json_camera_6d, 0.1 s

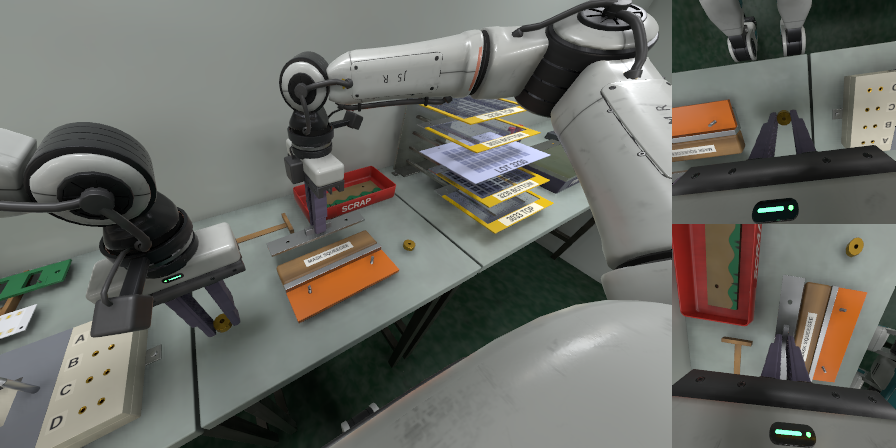R -38 0 474, 0 72 69, 48 61 -63, 9. L -177 149 347, 0 72 69, -88 33 -35, 24. Base. Camera 402, 0 -72 -69
{"right": {"position": [-0.038, 0.000, 0.474], "rotation": [0.875, -0.335, 0.349, 0.484, 0.608, -0.629], "gripper": 0.009}, "left": {"position": [-0.177, 0.149, 0.347], "rotation": [0.478, 0.609, -0.633, -0.878, 0.328, -0.347], "gripper": 0.024}, "base": [0.000, 0.000, 0.000]}

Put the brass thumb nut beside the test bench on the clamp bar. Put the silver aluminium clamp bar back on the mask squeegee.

{"right": {"position": [-0.018, 0.012, 0.437], "rotation": [0.877, -0.331, 0.347, 0.480, 0.606, -0.634], "gripper": 0.000}, "left": {"position": [-0.177, 0.147, 0.344], "rotation": [0.478, 0.609, -0.633, -0.878, 0.328, -0.348], "gripper": 0.020}, "base": [0.000, 0.000, 0.000]}
